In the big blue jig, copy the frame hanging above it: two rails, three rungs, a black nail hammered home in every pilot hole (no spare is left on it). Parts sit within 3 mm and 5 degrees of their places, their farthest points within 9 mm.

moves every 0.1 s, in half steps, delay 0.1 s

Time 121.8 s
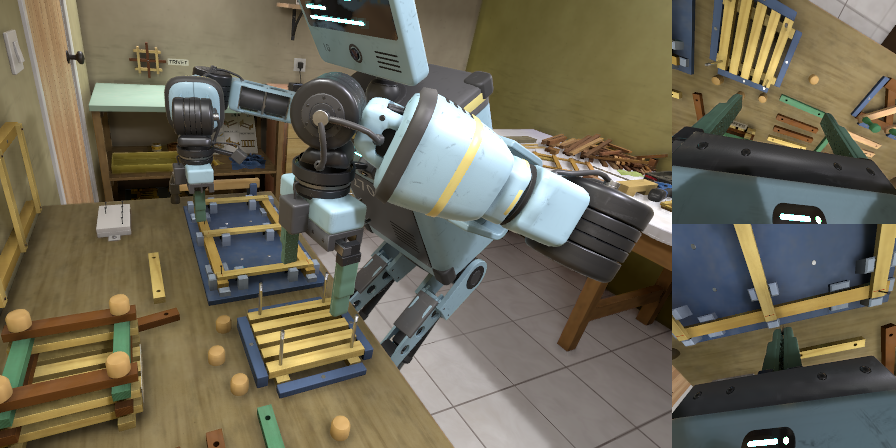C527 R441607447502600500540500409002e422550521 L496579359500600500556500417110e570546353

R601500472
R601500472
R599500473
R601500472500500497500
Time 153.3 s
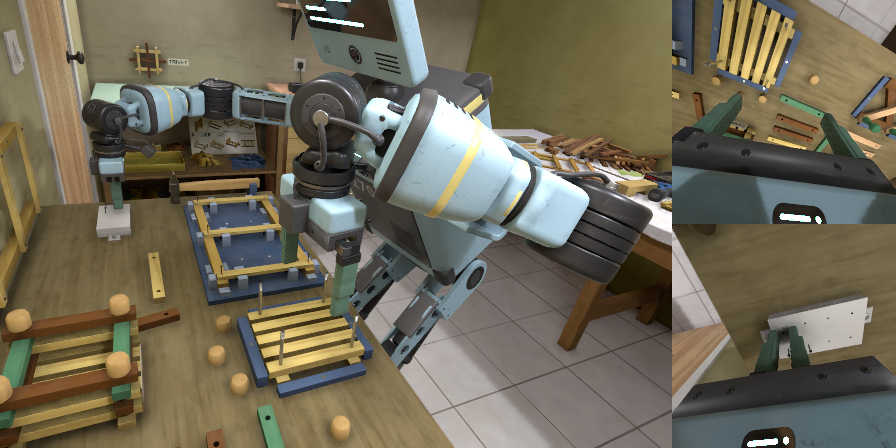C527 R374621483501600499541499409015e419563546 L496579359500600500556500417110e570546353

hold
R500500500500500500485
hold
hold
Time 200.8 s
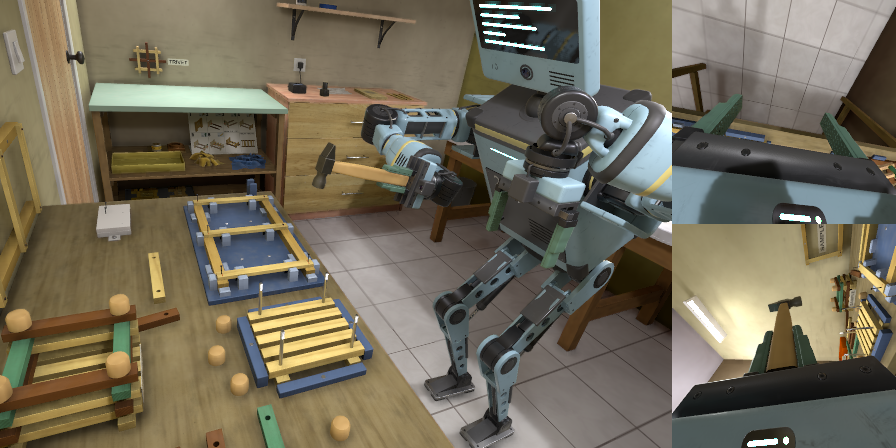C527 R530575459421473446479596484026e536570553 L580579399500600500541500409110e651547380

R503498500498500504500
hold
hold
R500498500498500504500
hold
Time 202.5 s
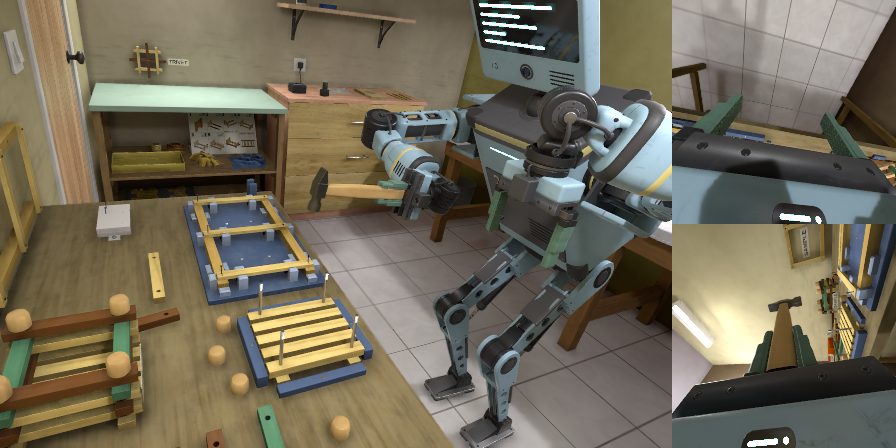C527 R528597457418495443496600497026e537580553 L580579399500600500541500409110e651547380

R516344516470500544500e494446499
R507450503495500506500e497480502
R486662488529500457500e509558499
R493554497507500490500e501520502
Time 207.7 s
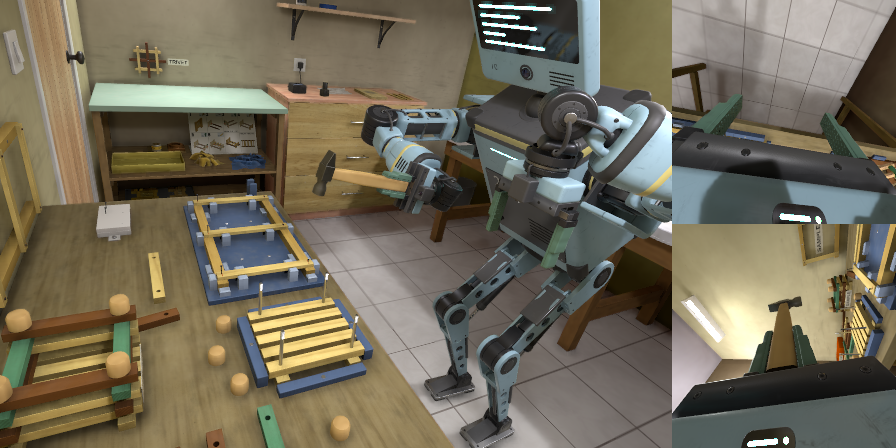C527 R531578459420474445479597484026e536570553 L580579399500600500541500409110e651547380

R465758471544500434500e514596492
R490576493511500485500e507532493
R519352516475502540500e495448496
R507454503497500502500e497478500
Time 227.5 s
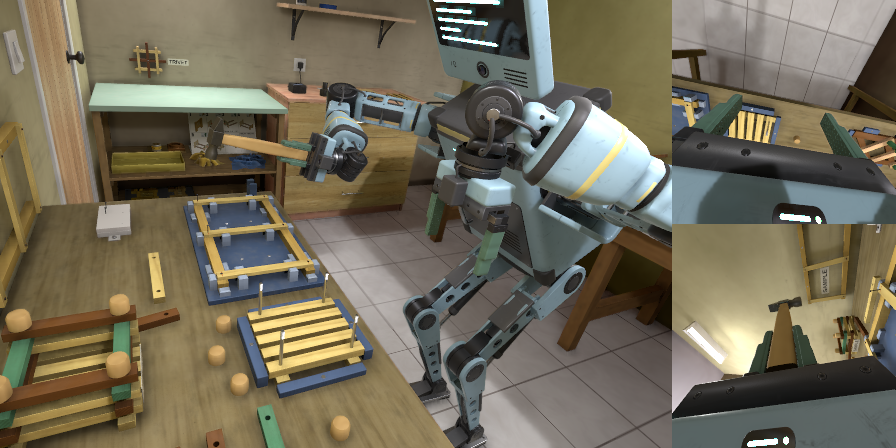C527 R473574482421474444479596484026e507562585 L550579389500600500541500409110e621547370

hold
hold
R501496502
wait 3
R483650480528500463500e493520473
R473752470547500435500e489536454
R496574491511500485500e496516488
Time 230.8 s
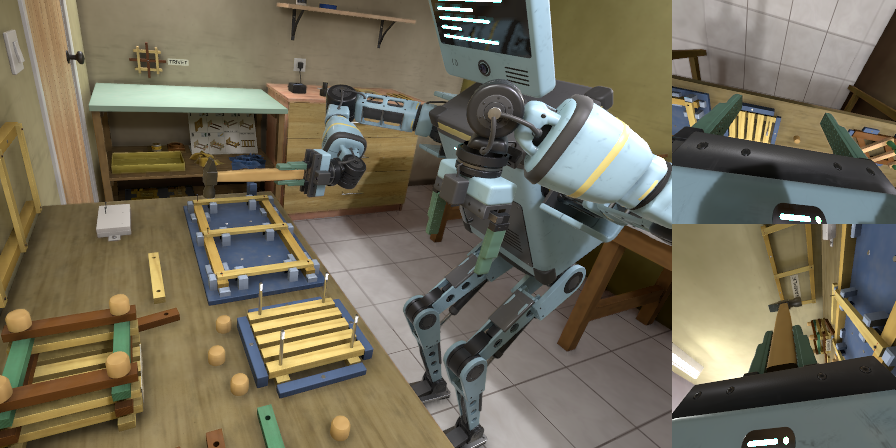C527 R470601479418505442505600503026e506566580 L551579390500600500541500409110e621547370

R516348516469500542500e506480523
R505450507494500509500e503488510
R488656487528498460500e495530472
R494558495507500490500e497514490
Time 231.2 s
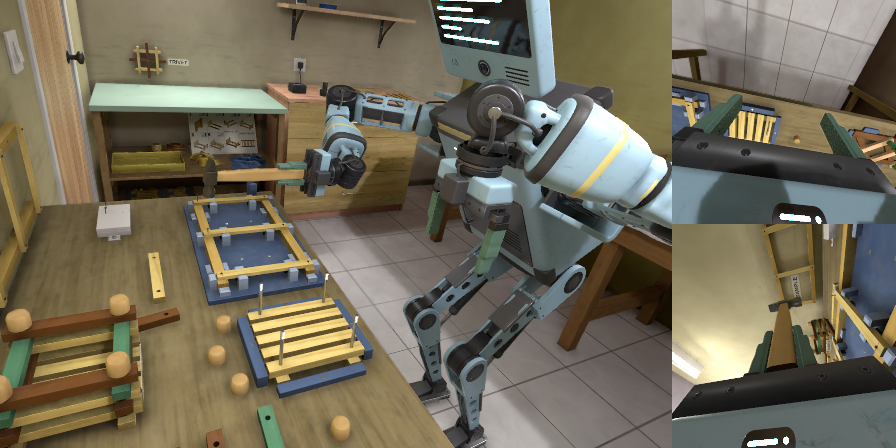C527 R470602479419505442505600502026e506567580 L551579390500600500541500409110e621547370

R516348516469502542500e505476521
R507452507493500507500e503488510
R491658487530498459500e495532469
R495556496507500490500e498514487
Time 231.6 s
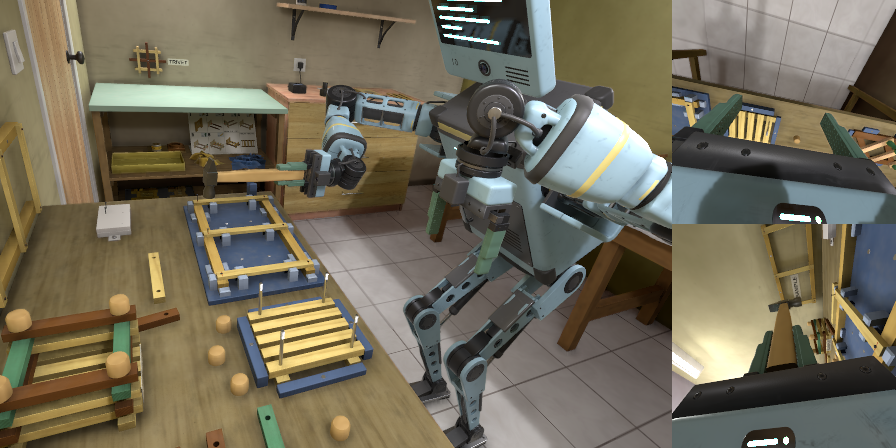C527 R470602479419505442505600502026e506567580 L551579390500600500541500409110e621547370

R514348517469500542500e506478523
R505452507495500506500e503486510
R489656488528500460500e495534472
R497556495507500490500e497514490
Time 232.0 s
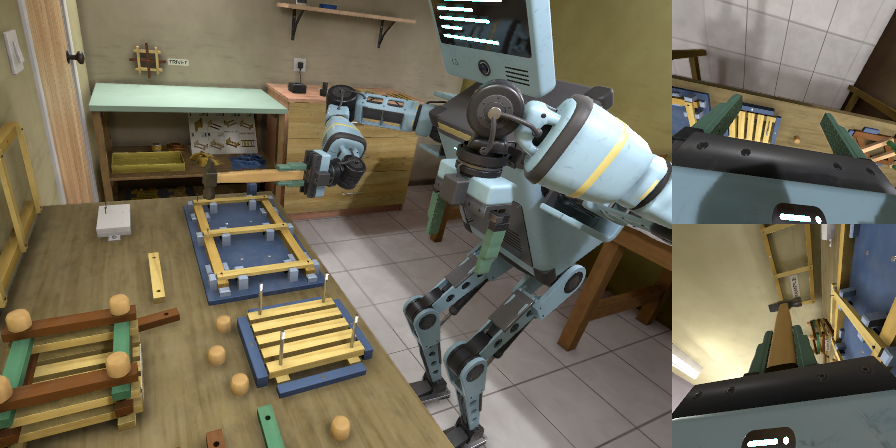C527 R470602479419505442505600502026e506567580 L551579390500600500541500409110e621547370

R516348516470500544500e506478525
R505450507496500508500e503486510
R489658488530500459500e494530465
R497558495506500488500e497514490
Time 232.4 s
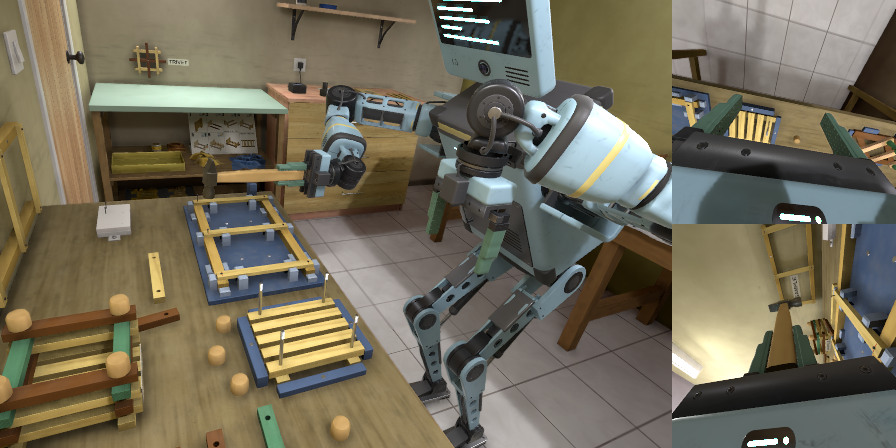C527 R470602479418506442505600503026e506567580 L551579390500600500541500409110e621547370

R516348516469500542500e506480523
R505450507495500506500e503484510
R488658487528498460500e494530465
R495556496507500490500e498516487
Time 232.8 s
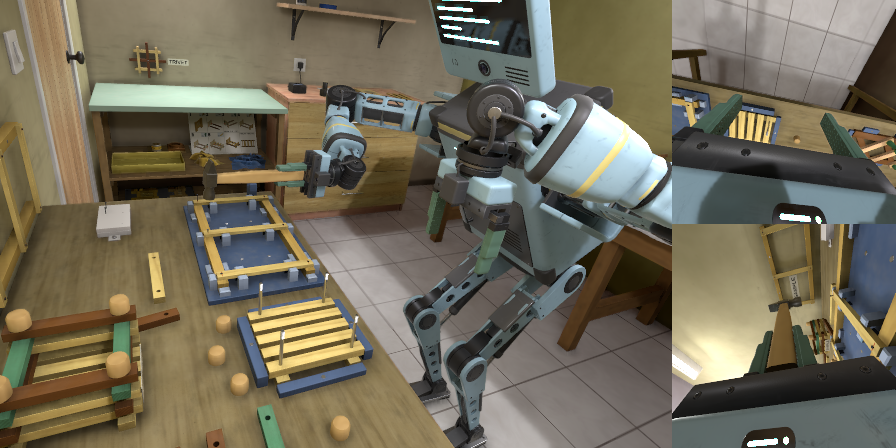C527 R470602479419505442505600502026e506567580 L551579390500600500541500409110e621547370

R514348517469500542500e507482527
R505450507495500506500e503486508
R491658487528500460500e494530467
R497558495507500490500e497516490
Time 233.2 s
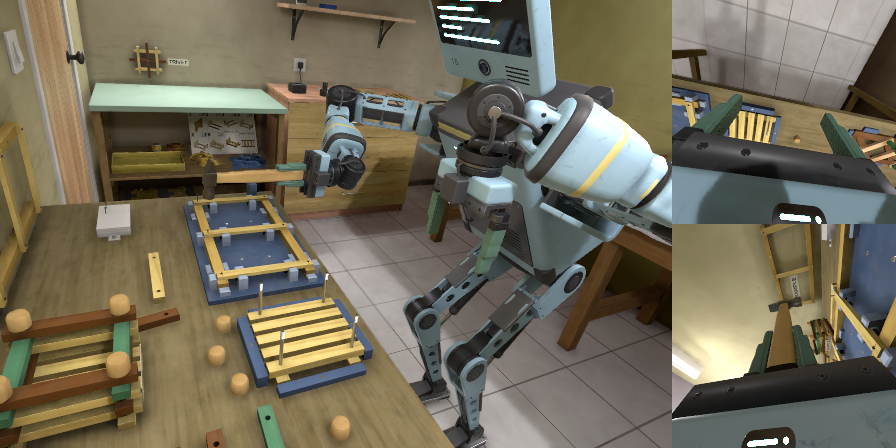C527 R470603479418506442505600503026e506567580 L551579390500600500541500409110e621547370

R518322519464500550500e507470530
R523300525466500549500e508460529
R517412513e504488509
Re499504498
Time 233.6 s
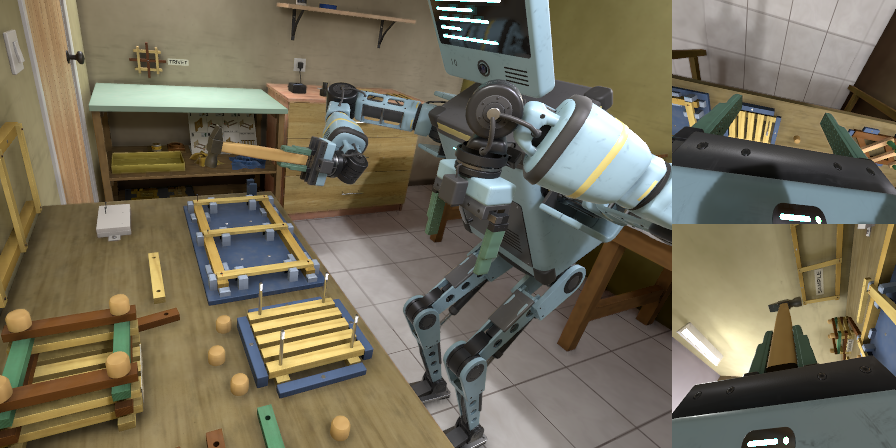C527 R474576482421476444481597485026e507562584 L551579390500600500541500409110e621547370

hold
hold
hold
R503496500
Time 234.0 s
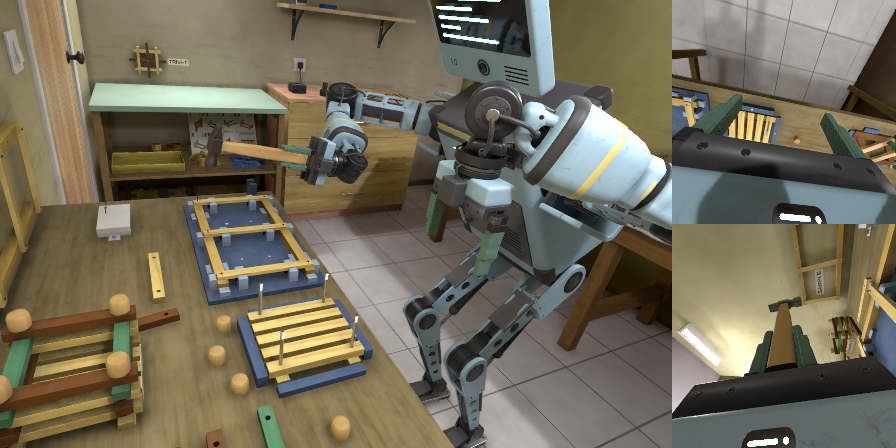C527 R473576482421476444481597486026e507562584 L550579389500600500541500409110e621547370

hold
R498522497502500496500
R482650481525500463500e493532473
R476740473543500440500e490546455
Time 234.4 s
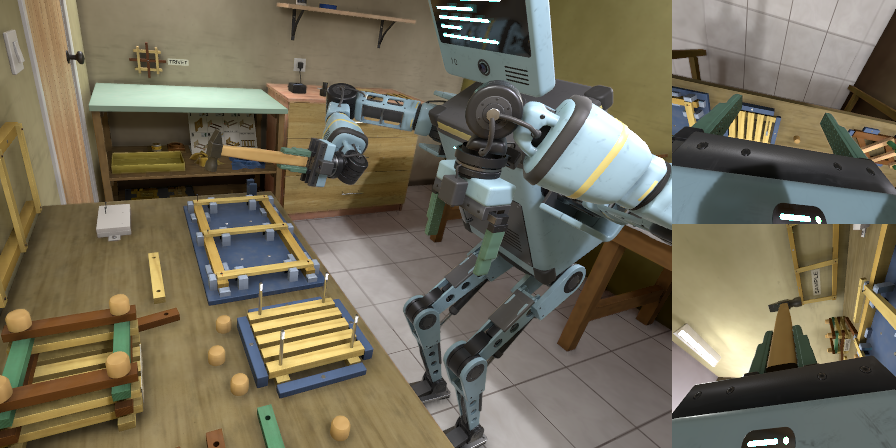C527 R471589480419490442493600493026e507564582 L550579389500600500541500409110e621547370

R497554495509500489500e498514487
R520344518469500542500e506476525
R505450507493500507500e502482506
R487656485528498460500e495530469
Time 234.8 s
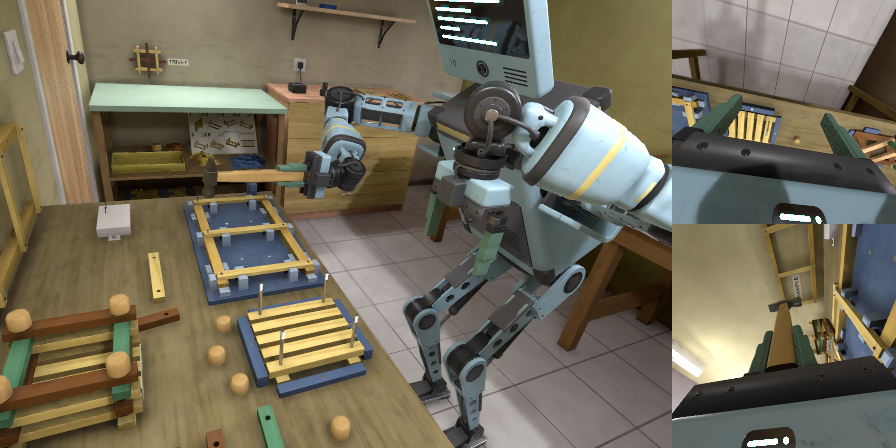C527 R472589480419491443493600494026e507564582 L551579390500600500541500409110e621547370

R494552495507500490500e499518491
R516344516469500542500e506476525
R507450507494500509500e501482509
R491654487528498460500e495530469
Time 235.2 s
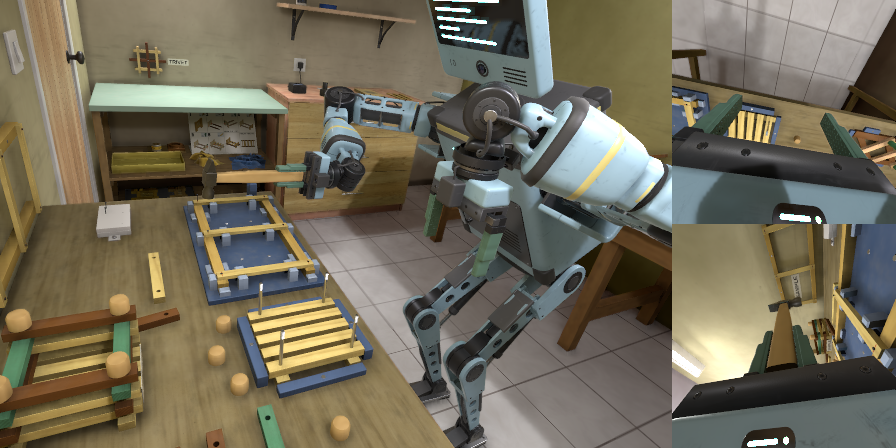C527 R472589480419491442493600494026e507564582 L551579390500600500541500409110e621547370

R494554495507500490500e498514487
R514344517469500542500e506474523
R505450507494500509500e503488510
R490656485528500460500e494532467
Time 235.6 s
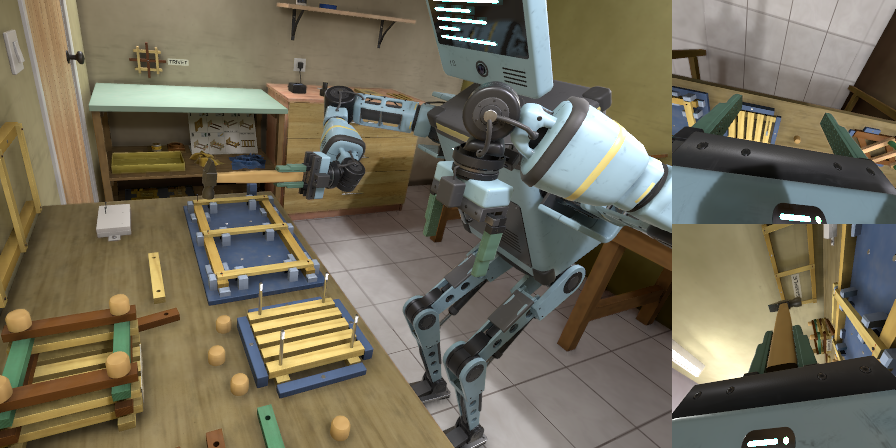C527 R472589480419491442493600494026e507564582 L551579390500600500541500409110e621547370

R495556493507500490500e497516490
R516344516469500542500e506474525
R506450508493500507500e503484510
R491658487528500460500e494532465
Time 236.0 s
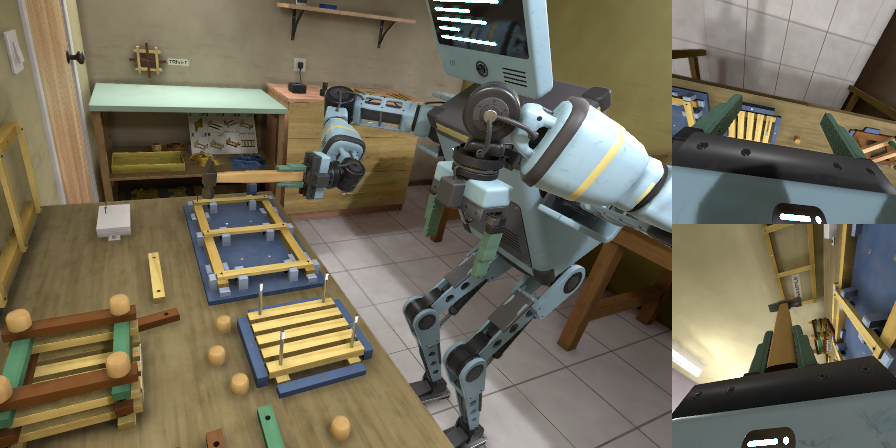C527 R472589480419491442493600494026e506564582 L551579390500600500541500409110e621547370

R494556495507500490500e498516487
R514346517470500544500e506478523
R506448508496500508500e503484510
R491656487530498459500e495532469
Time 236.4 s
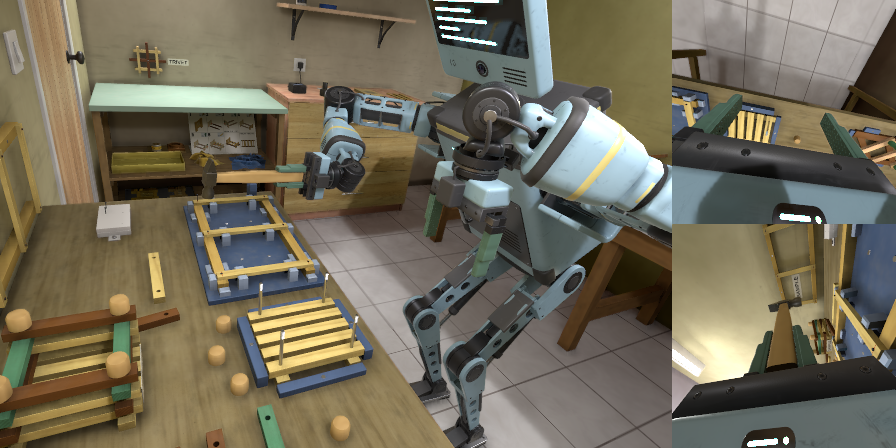C527 R472589480419491442493600494026e506564582 L551579390500600500541500409110e621547370

R494556495506500488500e499520491
R513346515469500542500e506478523
R505450507493500507500e502484506
R491658487528500460500e494532467
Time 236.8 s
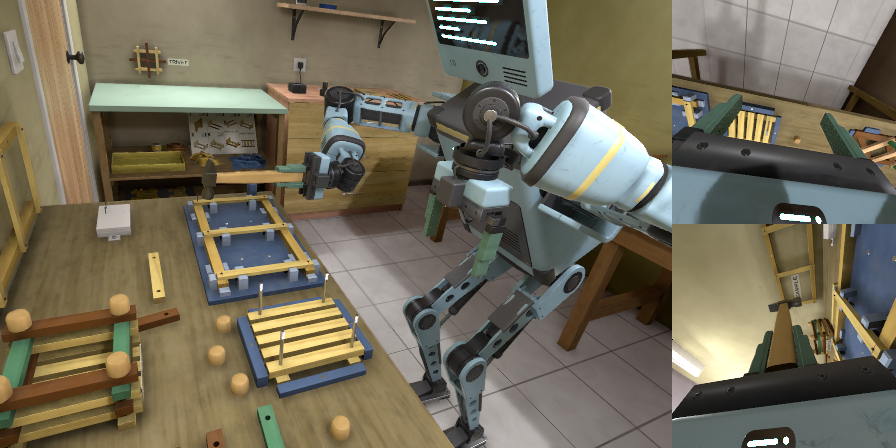C527 R471590480419491442493600494026e506564582 L551579390500600500541500409110e621547370

R495556496507500490500e499518491
R516346516470500544500e506476525
R505450507495500506500e502482506
R491656487528498460500e495532469
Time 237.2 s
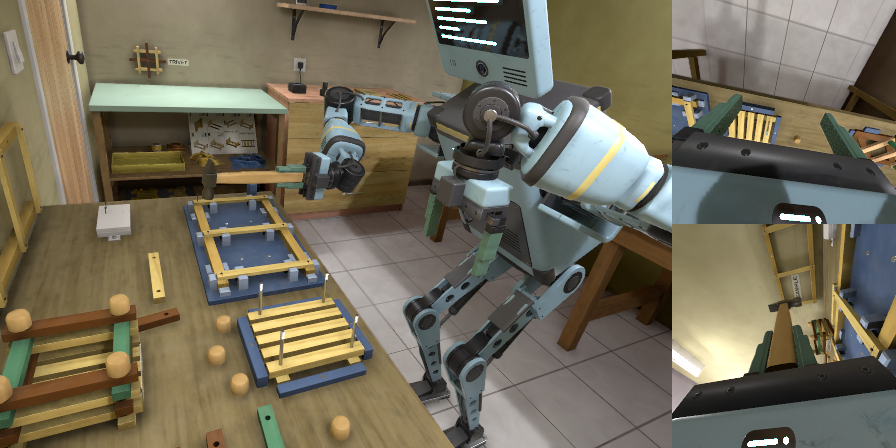C527 R472590480419491442493600494026e506564582 L551579390500600500541500409110e621547370

R495554496507500490500e499516491
R514346517469500542500e506474523
R505450507493500507500e502486503
R490656485528500460500e494534465
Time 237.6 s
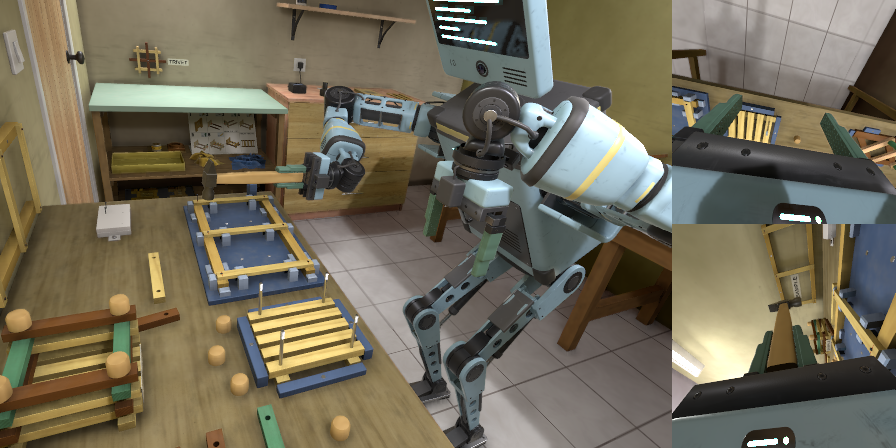C527 R472590480419491442493600494026e506564582 L551579390500600500541500409110e621547370

R497556495509500489500e499520491
R516346516469500542500e506478525
R506450508493500507500e502482506
R489656488528498460500e496532466
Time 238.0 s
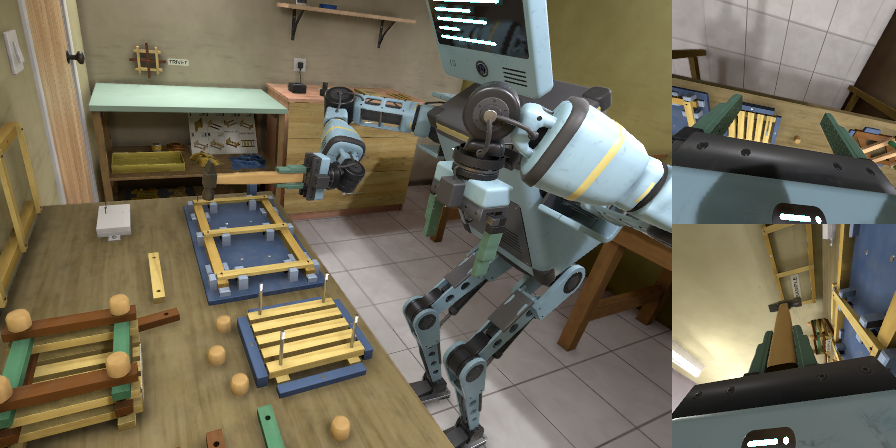C527 R472590480419491442493600494026e506564582 L551579390500600500541500409110e621547370

R494556495507500490500e498516487
R514346517470500544500e506478523
R507450507496500508500e503486510
R491658487529500457500e495534469
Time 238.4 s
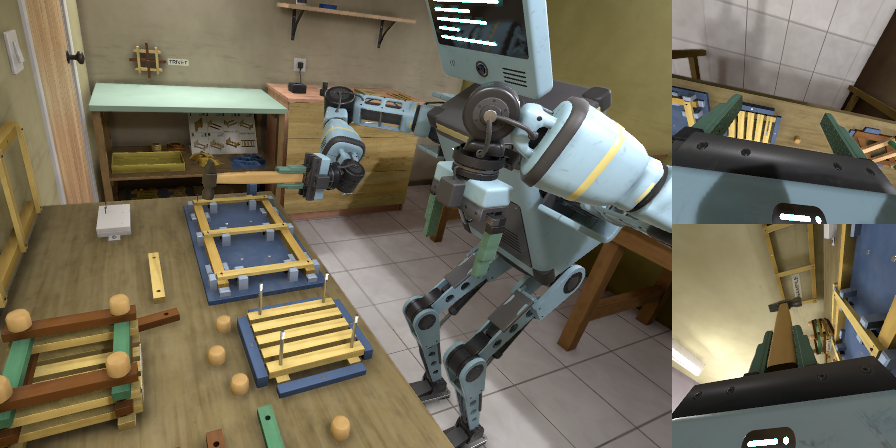C527 R472590480419491442493600494026e506565582 L551579390500600500541500409110e621547370

R494556495506500488500e498514487
R514346517469500542500e506472525
R506450508496500508500e503484510
R491656487528500460500e495536469
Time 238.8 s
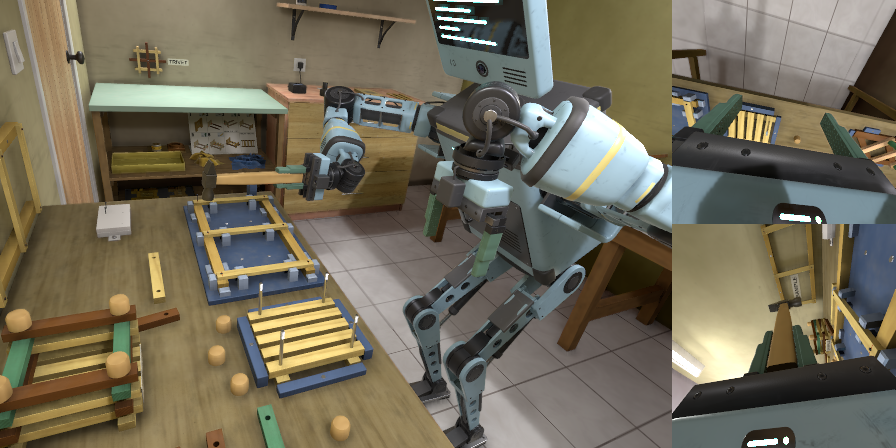C527 R472590480419491442493600494026e506564582 L551579390500600500541500409110e621547370

R494554495507500490500e498516487
R517320517464500550500e506470523
R525304524466500549500e508462531
R517412513484500522500e504484512
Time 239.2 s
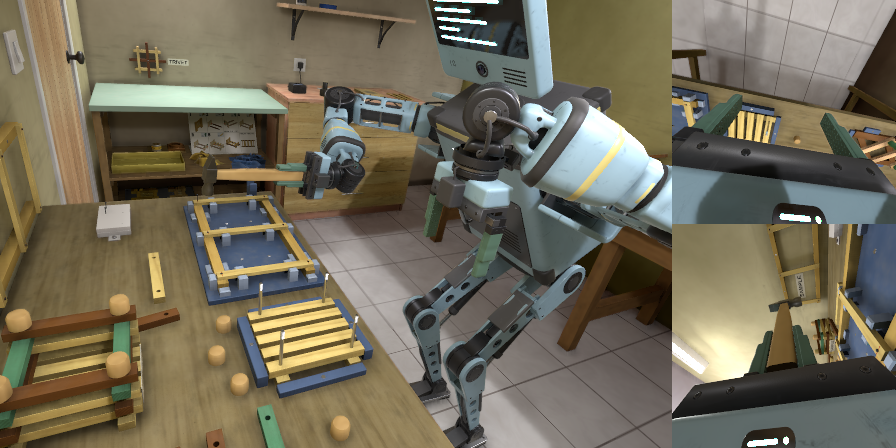C527 R473578481421476444481597486026e507563583 L550579389500600500541500409110e621547370

R501492502e500500500
Re499502496
hold
hold
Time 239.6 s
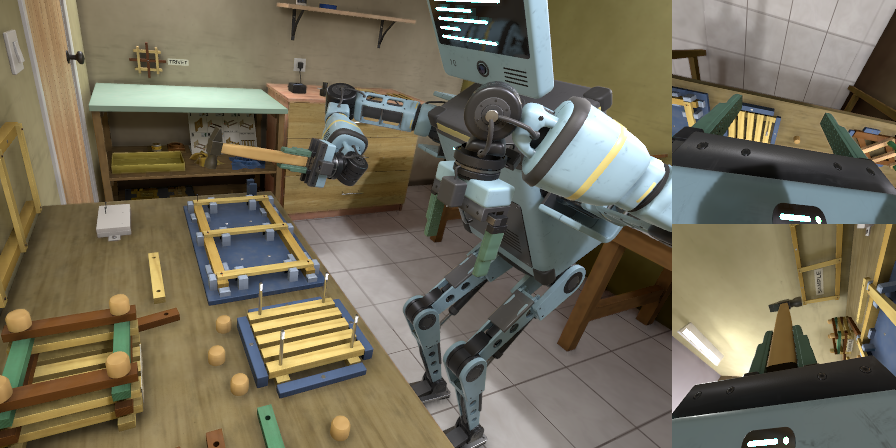C527 R473577482421476444481597485026e507562584 L550579389500600500541500409110e621547370

hold
hold
hold
hold
R501498502
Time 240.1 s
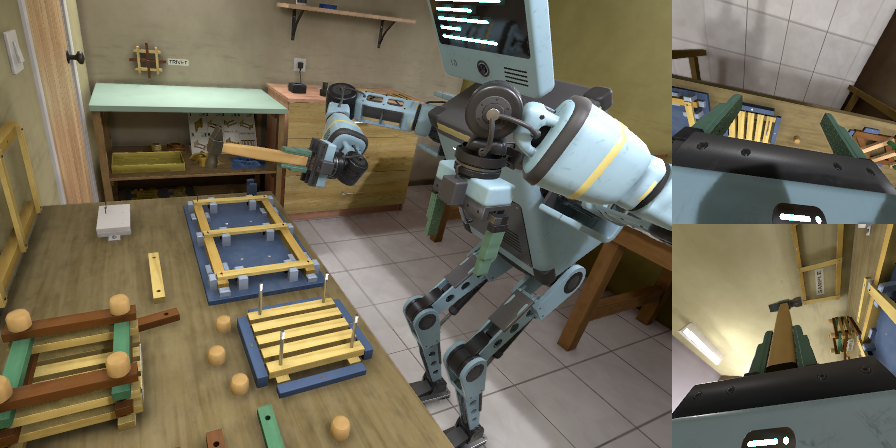C527 R473577482421476444481597485026e507562584 L550579389500600500541500409110e621547370

hold
hold
R500498500
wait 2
R497496510500504503500
R491494521500510503500
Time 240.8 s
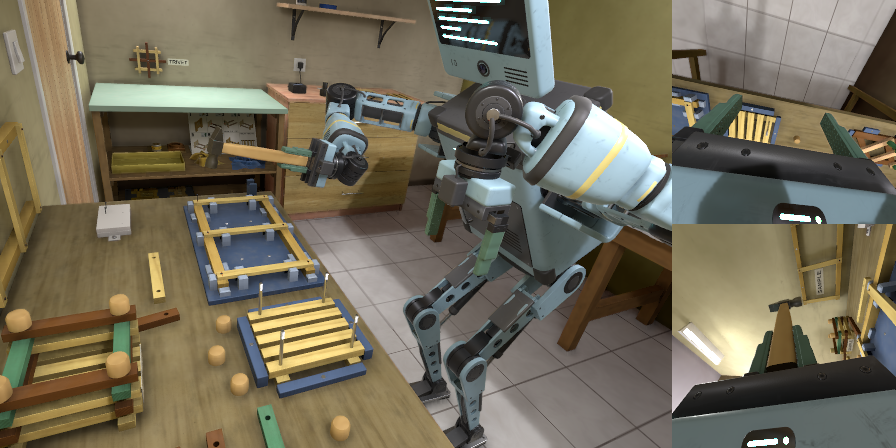C527 R473578482420476445481597486026e507563584 L550579389500600500541500409110e621547370

R484490536497516502500
R479488550496522505500e504502512
R474488560496528505500e504500512
R472486564498530504500e504494512
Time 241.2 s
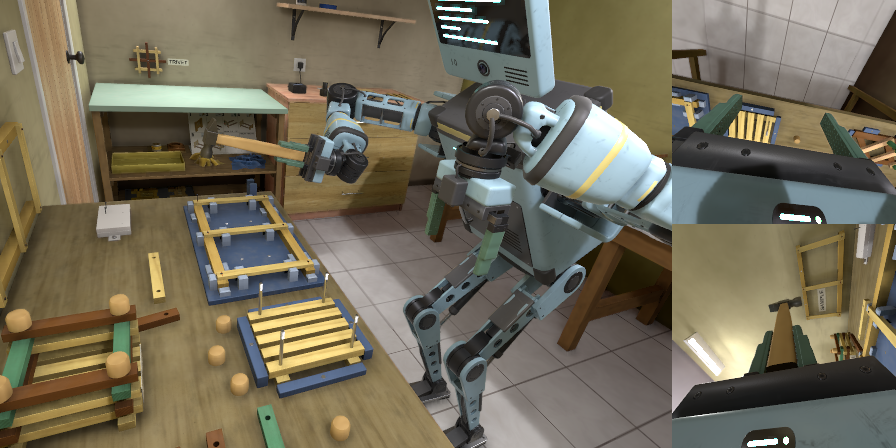C527 R469576492412475459478597488026e508562587 L550579389500600500541500409110e621547370

R473486561500528503500
R478486552500524503500
R486488539498518504500
R491494526500512503500
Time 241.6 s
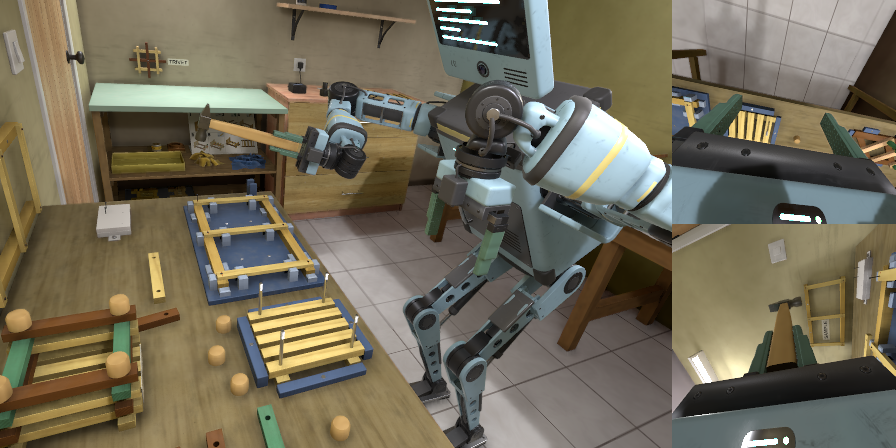C527 R464574504406475476476597492026e509562590 L550579389500600500541500409110e621547370

R494494512
R500496503498500504500
R502498499499500506500
hold
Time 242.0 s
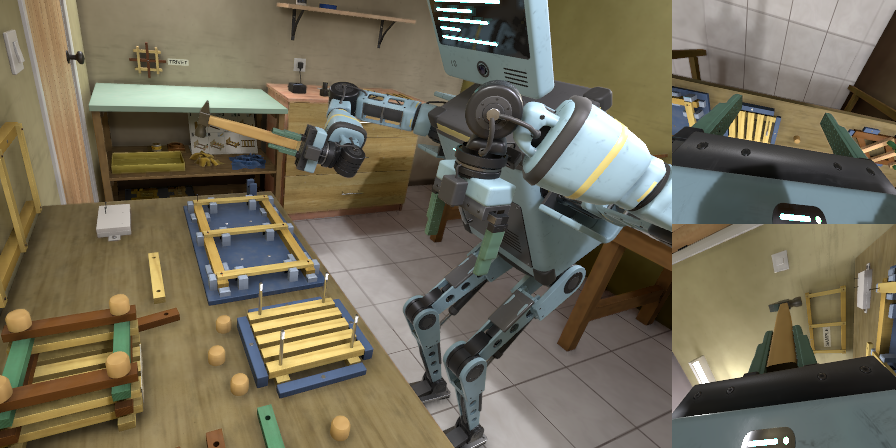C527 R463574505406475478476597493026e509562590 L550579389500600500541500409110e621547370

hold
R500496500498500504500
hold
hold
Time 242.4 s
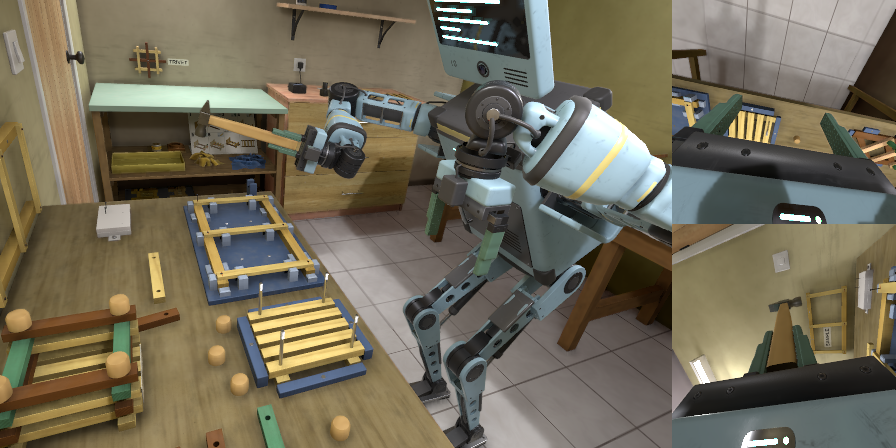C527 R463573505406474478475597493026e509562590 L550579389500600500541500409110e621547370

R476650490510498456500e495534486
R462754485517498424500e493558476
R490572500504500482500e498518494
R523344511488502553500e504466512
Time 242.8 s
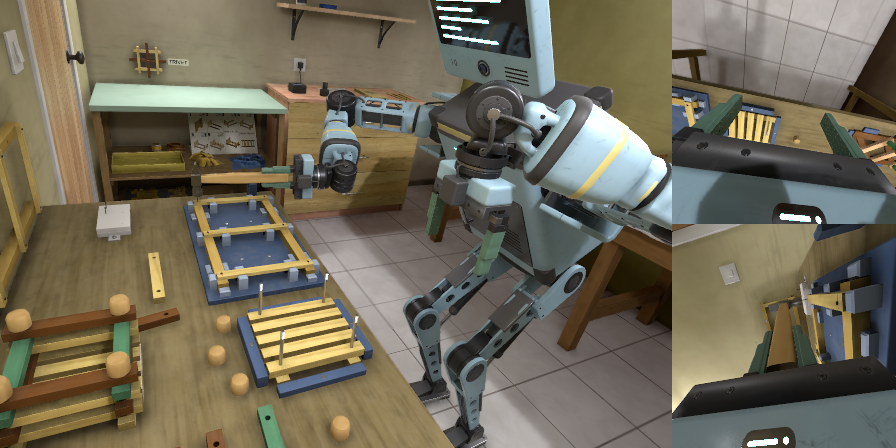C527 R459599504403498476499600498026e508569587 L550579389500600500541500409110e621547370

R507450503497500510500e501482509
R484660492511498450500e496536483
R492556499503500488500e498516494
R520342510487502554500e504464512
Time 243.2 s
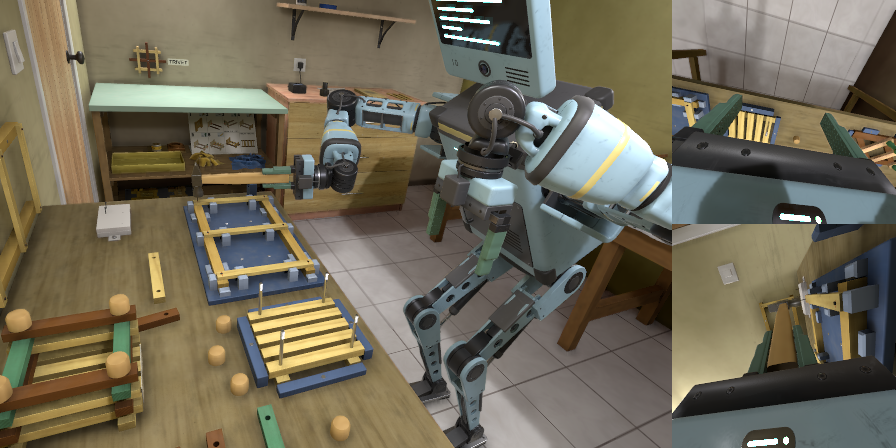C527 R459600504403499476499600499026e508569587 L550579389500600500541500409110e621547370

R508450504497500510500e503488508
R484658492511500450500e496540483
R493556497503500488500e498518494
R520344508487500554500e504464512
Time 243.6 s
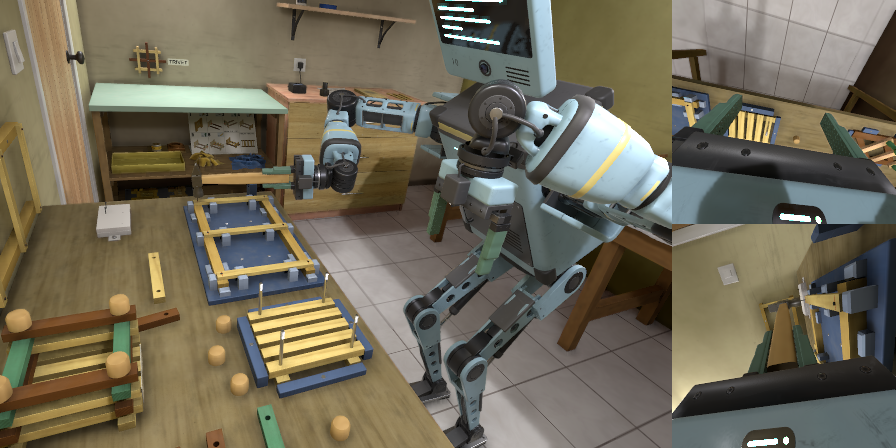C527 R459600503403499476499600499026e508569587 L550579389500600500541500409110e621547370

R507450503496500508500e502484506
R485660493511500450500e496540483
R493556500503500488500e499518491
R520344510487502554500e504466512
